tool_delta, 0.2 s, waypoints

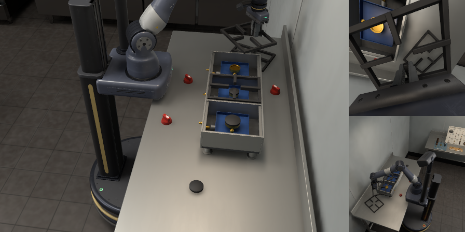R 362 887 1535, 1 100 1, -41 0 91, 12. Base. Camera 1095, 0 67 74, 100 0 0

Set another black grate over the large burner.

R567422496500502547488 B500500500
